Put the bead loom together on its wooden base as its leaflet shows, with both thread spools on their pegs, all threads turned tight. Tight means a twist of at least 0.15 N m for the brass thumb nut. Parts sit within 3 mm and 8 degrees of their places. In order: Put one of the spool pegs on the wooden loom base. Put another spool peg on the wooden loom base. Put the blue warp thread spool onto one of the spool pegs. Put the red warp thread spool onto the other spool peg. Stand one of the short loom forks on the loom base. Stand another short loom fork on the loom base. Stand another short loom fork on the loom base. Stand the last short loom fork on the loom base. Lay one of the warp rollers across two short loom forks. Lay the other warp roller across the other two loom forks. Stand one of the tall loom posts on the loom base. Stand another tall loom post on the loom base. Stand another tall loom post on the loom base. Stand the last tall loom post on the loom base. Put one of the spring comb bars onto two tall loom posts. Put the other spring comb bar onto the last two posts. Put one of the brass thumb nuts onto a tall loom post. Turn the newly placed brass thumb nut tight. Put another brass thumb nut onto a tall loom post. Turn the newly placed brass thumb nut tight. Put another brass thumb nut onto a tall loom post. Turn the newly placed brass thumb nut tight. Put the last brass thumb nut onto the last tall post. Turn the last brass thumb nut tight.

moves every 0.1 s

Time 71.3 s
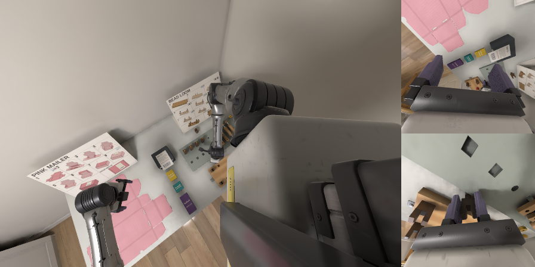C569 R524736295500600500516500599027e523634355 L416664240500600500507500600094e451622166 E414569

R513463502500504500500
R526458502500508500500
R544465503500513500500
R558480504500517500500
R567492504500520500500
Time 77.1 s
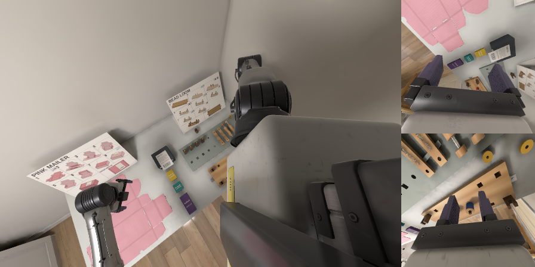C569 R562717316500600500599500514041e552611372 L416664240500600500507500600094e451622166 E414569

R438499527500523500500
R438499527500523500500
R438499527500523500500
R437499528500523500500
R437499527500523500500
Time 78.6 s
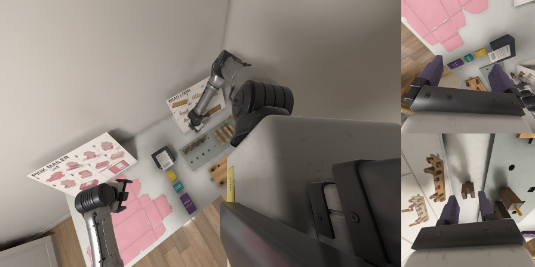C569 R492725347500600500572500431041e529612373 L416664240500600500507500600094e451622166 E414569

R500504500
R501503500
hold
hold
hold
R500506500
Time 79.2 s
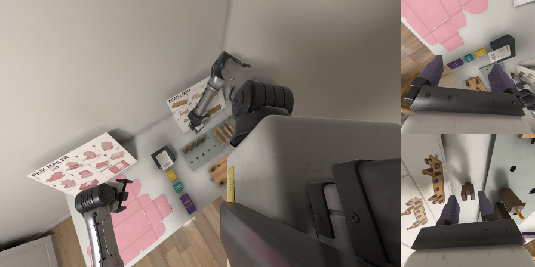C569 R492727346500600500572500431041e529613373 L416664240500600500507500600094e451622166 E414569

R501513500
R501518499e494512492
R501518500
R499514501501500500500
R500510500
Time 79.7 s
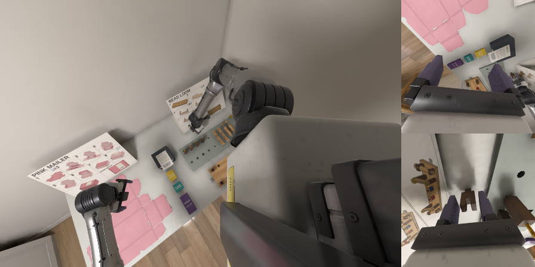C569 R494738346500600500572500431041e529621368 L417667239500600500507500600094e452626166 E414569

R501507500
R501505500500500500460
R500503500
R500502500
hold
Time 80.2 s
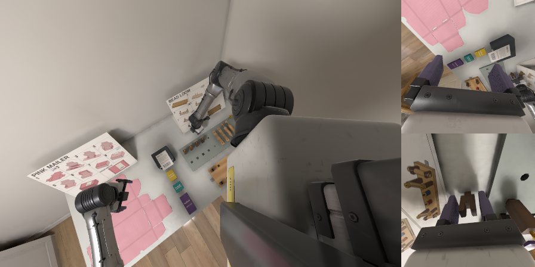C569 R492737347500600500572500431041e527620368 L416664240500600500507500600094e451622166 E414569

hold
hold
hold
hold
hold
R502489499
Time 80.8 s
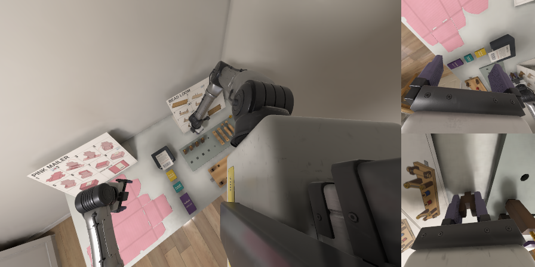C569 R492737346500600500572500431027e527620368 L416664240500600500507500600094e451622166 E414569

R507478498500497500500
R524475494500490500500
R542479488500482500500
R558486483500476500500
R563491482499474500500
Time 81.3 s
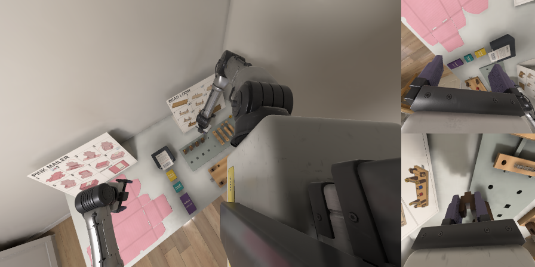C569 R508727342500600501586501449027e534610374 L416664240500600500507500600094e451622166 E414569

R565494481499473499500
R565494480500472499500
R565494481500472500500
R565494481500472500500
R565494481500473500500
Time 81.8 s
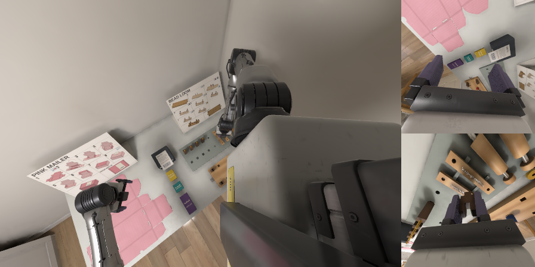C569 R541724333500600500600500496027e546608375 L416664240500600500507500600094e451622166 E414569

R564494480500473500500
R565494481500473500500
R565494482500473500500e519507492
R563497482500473500500
R557502483500475500500
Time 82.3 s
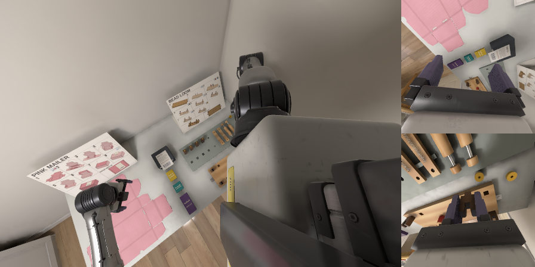C569 R574721323500600500590500543027e556611371 L416664240500600500507500600094e451622166 E414569

R540513488500483499500
R521522494500491499500
R506521498
R502514499
R500507501
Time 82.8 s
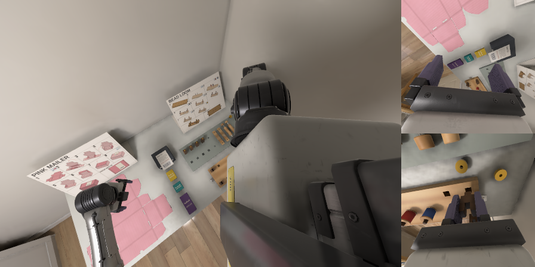C569 R586729319501600500582499557027e561618364 L416664240500600500507500600094e451622166 E414569

R499505501
R499503500
R500502500
R500501500
hold
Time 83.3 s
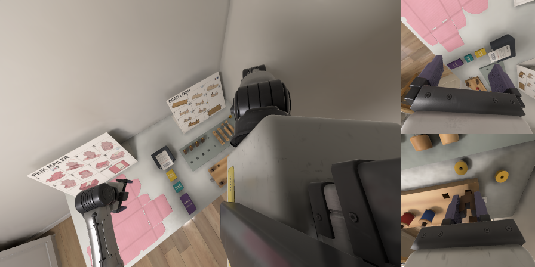C569 R585730320501600500582499557027e561619364 L416664240500600500507500600094e451622166 E414569

hold
R500501500
R500504500500500501500
R500506500
R501506500
R500505500
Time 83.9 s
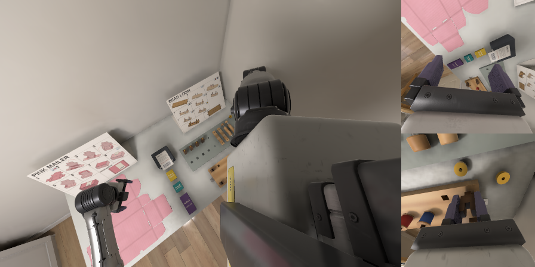C569 R586732320500600500582500557027e562621362 L416664240500600500507500600094e451622166 E414569

R500506500
R500506500
R500506500
R500506500
R500504500
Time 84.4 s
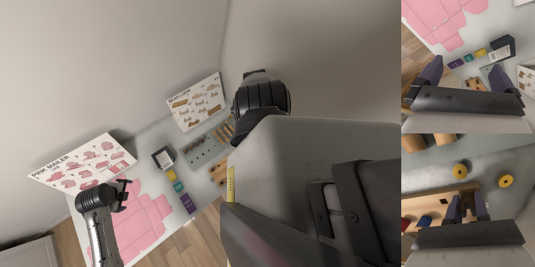C569 R586735320500600500582500557027e562623361 L416664240500600500507500600094e451622166 E414569

R500502500
hold
hold
R500500500
hold
hold
hold
R500500500500500500510
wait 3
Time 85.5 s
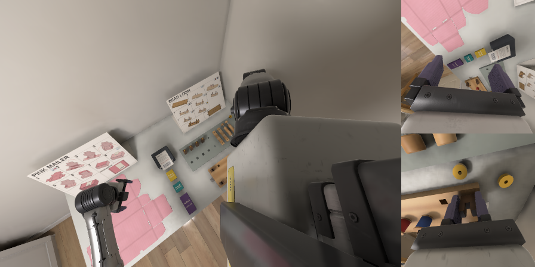C569 R586735320500600500582500557033e562622361 L416664240500600500507500600094e451622166 E414569

hold
hold
R500499499
R500491499
R500480501500499500493
R497467506
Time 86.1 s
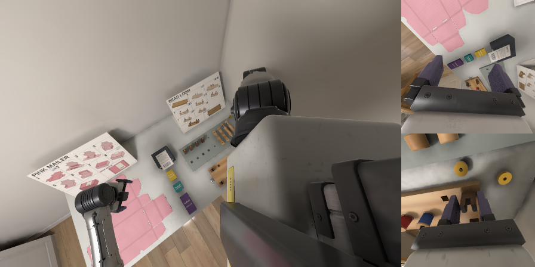C569 R585732319500600500582500558037e562620363 L416664240500600500507500600094e451622166 E414569

R492460512500500500500
R480470527
R468486541
R461498548
R461501549
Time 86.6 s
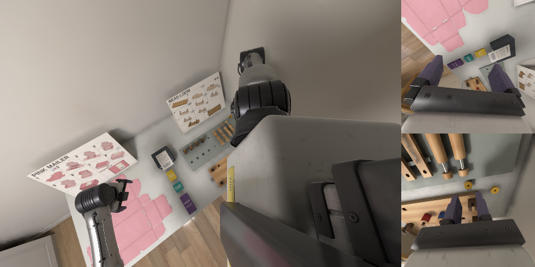C569 R574720334500600500582500558030e554605374 L416664240500600500507500600094e451622166 E414569

R464506547
R467511542
R478518528
R489523513
R497520503
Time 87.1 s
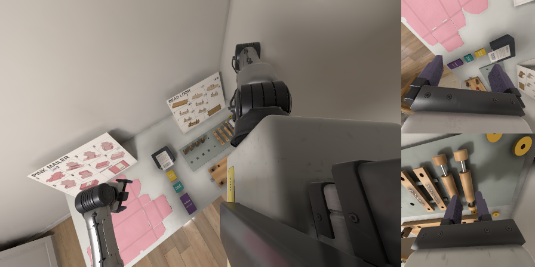C569 R561727352500600500582500558030e549604376 L416664240500600500507500600094e451622166 E414569

R500513501
R501507501
R501505500
R500503499
R500502500
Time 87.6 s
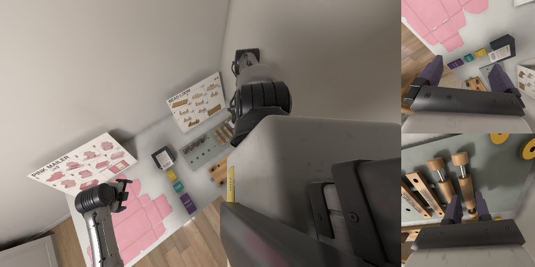C569 R561731352500600500582500558030e549607375 L416664240500600500507500600094e451622166 E414569

hold
hold
hold
R500501501
R499503501
R499505501
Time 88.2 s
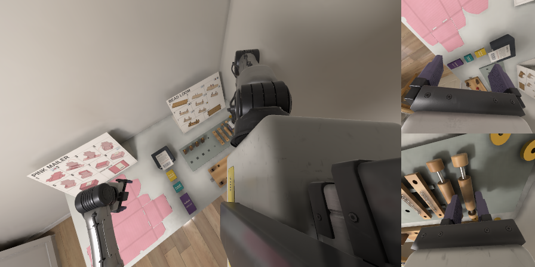C569 R560732352500600500582500558030e549608374 L416664240500600500507500600094e451622166 E414569

R499506501
R500506501
R500506500
R500506499
R500506500
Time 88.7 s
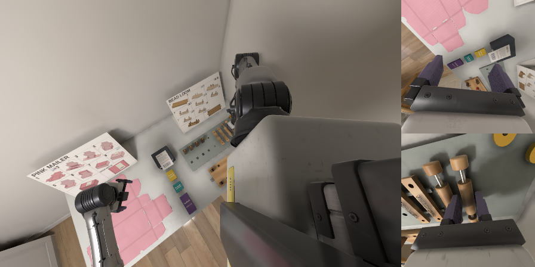C569 R560735352500600500582500558030e550610373 L416664240500600500507500600094e451622166 E414569

R500506500
R500506500
R500506500
R500506500
R500505500
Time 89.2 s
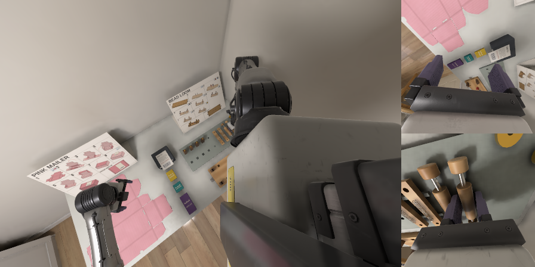C569 R560738352500600500582500558030e550613371 L416664240500600500507500600094e451622166 E414569

hold
hold
R500500500500501500470
hold
hold
hold
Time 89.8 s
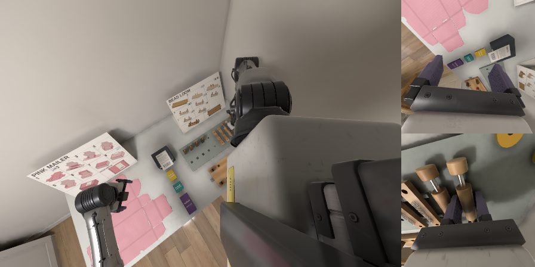C569 R560739353500600500582500557029e550614371 L416664240500600500507500600094e451622166 E414569

hold
hold
hold
hold
R501488498
R503476495
